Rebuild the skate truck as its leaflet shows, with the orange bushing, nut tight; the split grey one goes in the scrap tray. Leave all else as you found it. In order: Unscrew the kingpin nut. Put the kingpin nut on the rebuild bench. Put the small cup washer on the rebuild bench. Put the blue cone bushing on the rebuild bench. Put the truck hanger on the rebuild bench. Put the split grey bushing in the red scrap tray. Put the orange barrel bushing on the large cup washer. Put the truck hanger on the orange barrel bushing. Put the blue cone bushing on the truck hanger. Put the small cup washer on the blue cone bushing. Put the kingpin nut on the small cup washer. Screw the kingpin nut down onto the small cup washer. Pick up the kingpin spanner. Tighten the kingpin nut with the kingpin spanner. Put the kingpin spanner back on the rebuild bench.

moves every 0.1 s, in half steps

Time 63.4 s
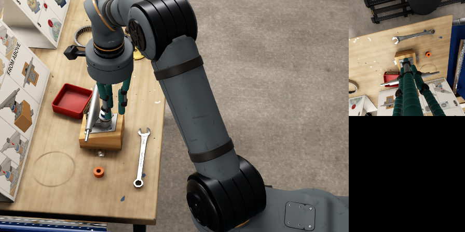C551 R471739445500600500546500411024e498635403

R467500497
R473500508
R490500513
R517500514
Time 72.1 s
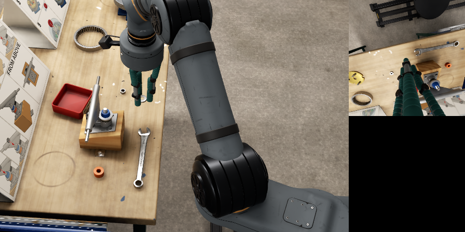C551 R489752465500600499546499411022e507644421

R512592511
R503562503
R499530501
R499510499
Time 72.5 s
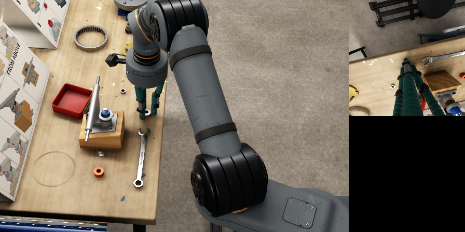C551 R491766467500600500546500411022e506653426

hold
hold
R499502499500500500510
hold
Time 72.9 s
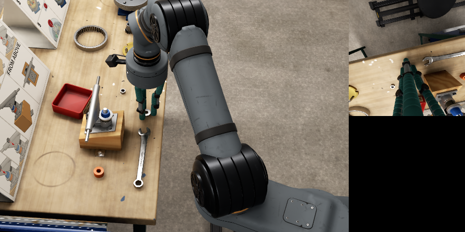C551 R491766467500600500546500411022e506653426

hold
R499504499
hold
hold
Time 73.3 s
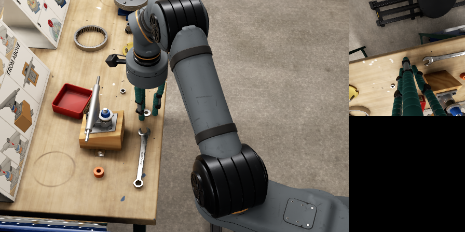C551 R491766467500600500546500411032e506653425

R499498499
R499486499
R499474499500492506500
R496464496500480514500
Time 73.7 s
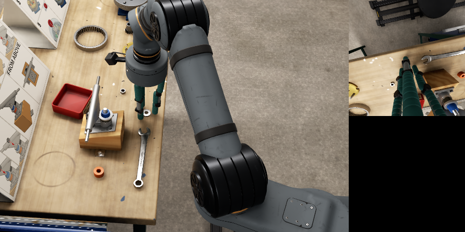C551 R490763467498600500548501412032e507650424

R496462496501472523500
R494462497502470527500
R491462495502470527500
R488462489505470527500
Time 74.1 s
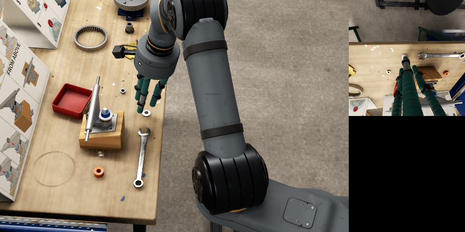C551 R489754466481598500564513425032e514643423

R487464488506470528500
R485462486508468529500
R485464483509468528500
R484468479509470528500
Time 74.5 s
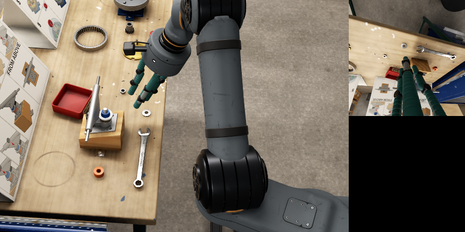C551 R486746463461592499575532442032e521638420

R481468476512470528500
R480468478514470529500
R480470475516472529500
R479474472518474528500
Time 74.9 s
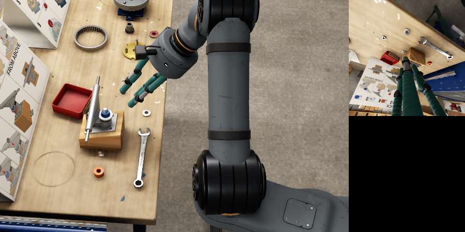C551 R482740458443582498577553463032e526637418

R478476471518474528500
R477478472519474529500
R475482468523474530500
R472488463529472536500
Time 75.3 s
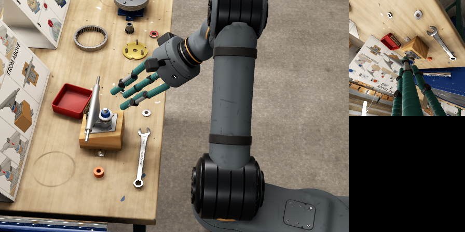C551 R477735451427568498568572487032e530638416

R475494468525478532500
R487498485
R497500497503496503500
hold
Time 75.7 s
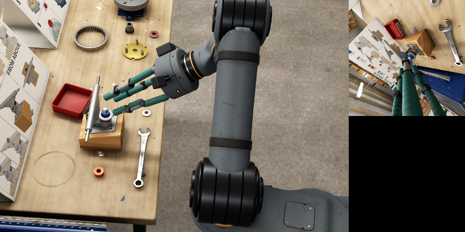C551 R474734447418557497557582502032e532642417

hold
R486516498
R472528498
R472526498497500500500
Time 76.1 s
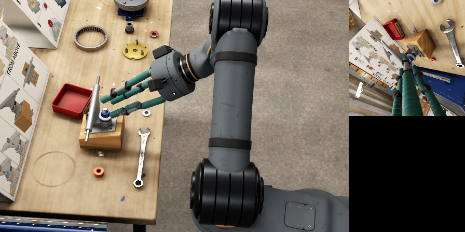C551 R471737447418557497557582503032e530644418

R482518499
R490512502500500500500
R494508500
R496504499
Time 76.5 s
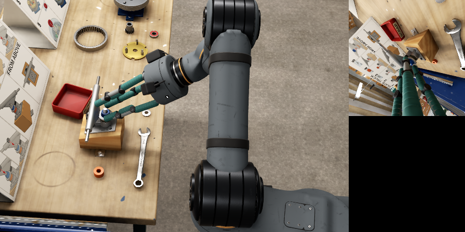C551 R468740447418557496557582502032e528647420

hold
hold
R500500500500500500488
hold
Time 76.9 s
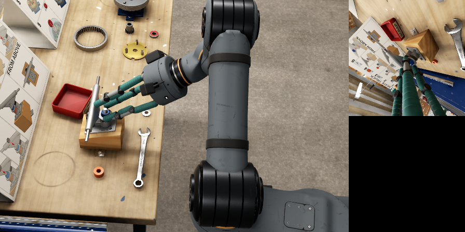C551 R468740447418557496557582502031e528647419

hold
hold
hold
hold
R500500500500500500507
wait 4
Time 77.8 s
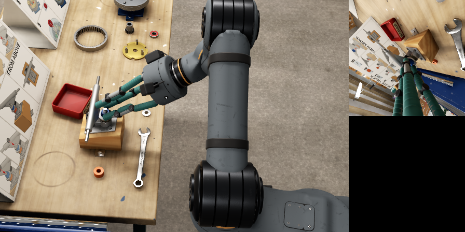C551 R468740447418557496557582502024e528647419

R500472500
R503440503
R510424518
R521424539
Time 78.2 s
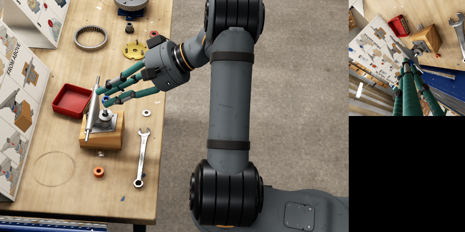C551 R469727449419558497558582502024e528640415

R527450559
R530486567
R529534563
R524576553
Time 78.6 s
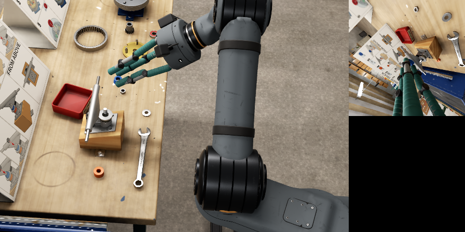C551 R475728462418557495557582502023e532642423

R517610538
R512628525
R506634514
R503626506
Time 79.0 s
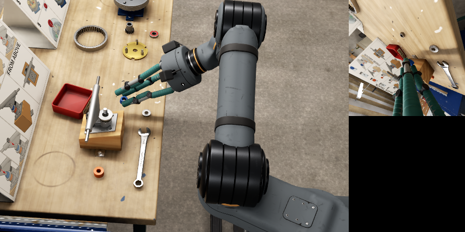C551 R477755467418557495557582502023e536662436

R503586503
R501540501
R501514499
hold
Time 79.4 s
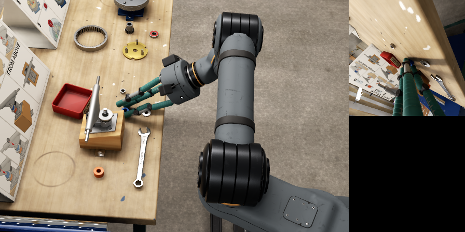C551 R477763468418557496557582502023e536672439

hold
hold
R500502500500500500510
hold
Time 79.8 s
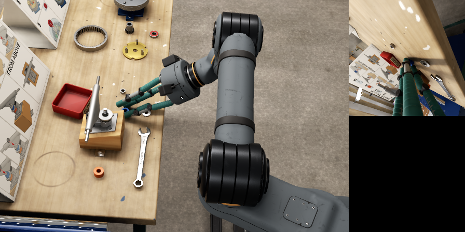C551 R478763467418557496557582502026e536671438

hold
hold
hold
hold
R504492498
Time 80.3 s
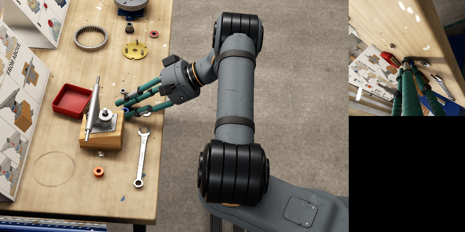C551 R478763467418557496557582502033e536671439

R514474500
R516456501513490493507
R507446498535472481500
R496442493551456469500
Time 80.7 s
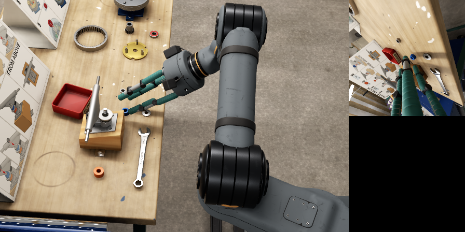C551 R480755468422563496562577517040e535662435

R491440489557446466500
R488438486556440464500
R485442483551438463500
R475446477544434462500
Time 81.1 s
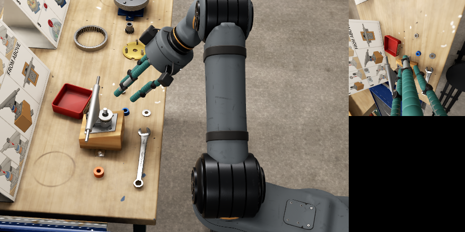C551 R478742465443582498558542569040e523644421

R468450470539430462500
R465456467536426462500
R462466461532426464500
R458474457524424463500
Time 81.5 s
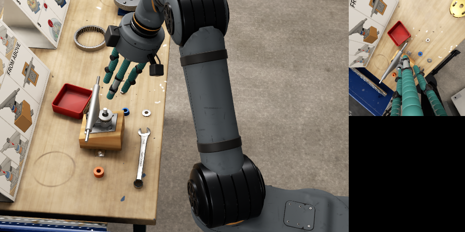C551 R471733457469595498518508598040e510635409

R455482455520422461500
R456494459515426464500
R461506463509432467500
R475510474504450476500
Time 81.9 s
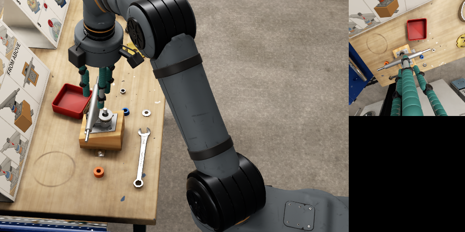C551 R462731448495600500464498593040e497635403

R488508489501478487500
R499502499500494497500
hold
hold
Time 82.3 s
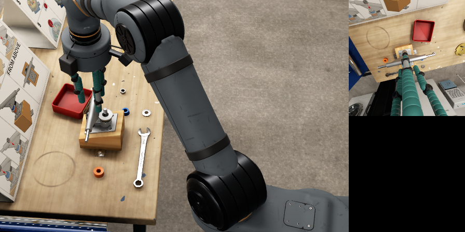C551 R461732447501600500454500589041e494637403

R500512500499502501500e500510497
R501522499500502503500
R501524499
R500522500
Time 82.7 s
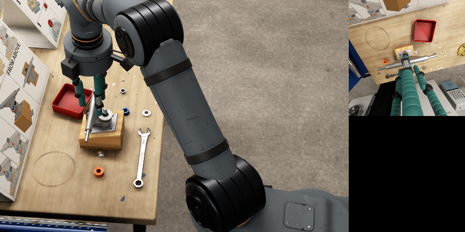C551 R461735447499600500455500589040e493638403

R499518501
R500512500
hold
hold
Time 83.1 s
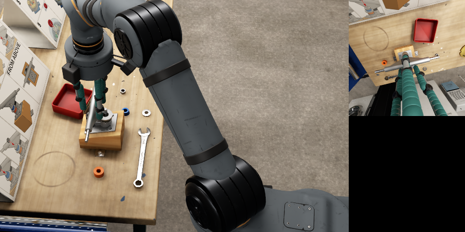C551 R461738447499600500455500589040e493640403

hold
R499500501500500500460
hold
R500500500
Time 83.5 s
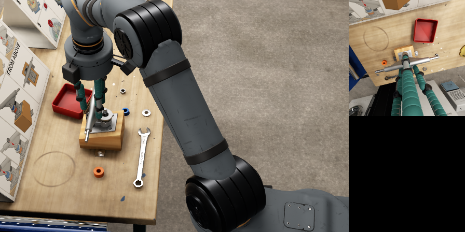C551 R461738447499600500455500589034e493640403

hold
hold
hold
hold
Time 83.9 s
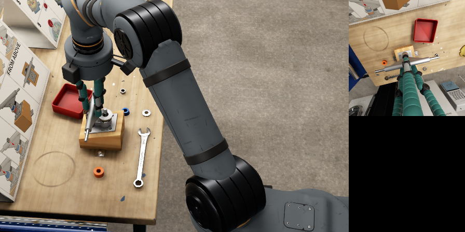C551 R461738447500600500455500589026e493640403

hold
hold
hold
R500464500
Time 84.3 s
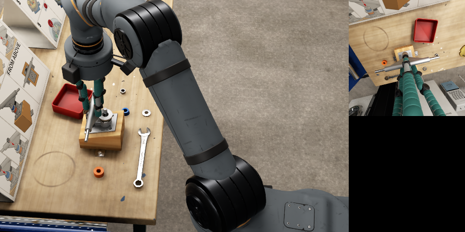C551 R461738447500600500455500589025e493640403

R497432497
R484426491504500504500
R467444483509500505500
R444470472513500507500
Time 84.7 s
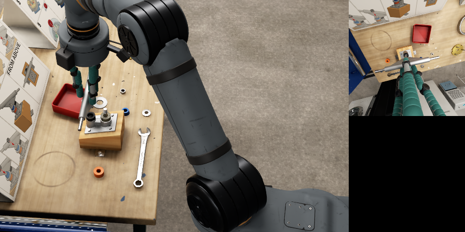C551 R457724445497600504455495589025e494634398

R428496465516500507500
R428532465517500508500
R435562469520500511500
R451590479522500512500
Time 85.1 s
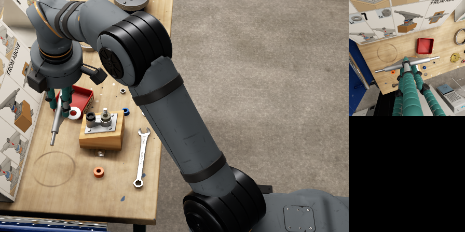C551 R443731438491598516456481588025e488635388

R466606484523500511500
R480612495523502511500
R489604497520502511500
R497568497512500508500
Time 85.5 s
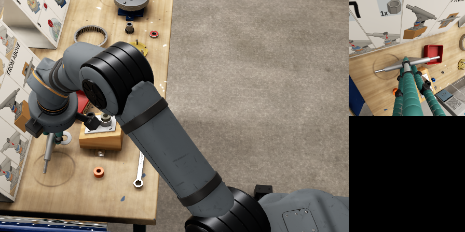C551 R437754436484593532459464584025e482646382

R501532499
R504510501
R501502501
hold
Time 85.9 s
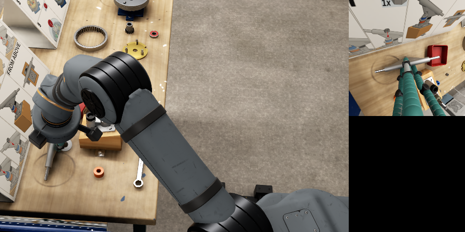C551 R437758436482593533459462583025e481649382

hold
R500502500500500500517
hold
hold
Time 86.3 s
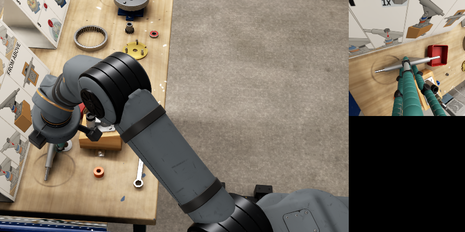C551 R437758436483593533459462583034e481649382

hold
hold
hold
R503490497
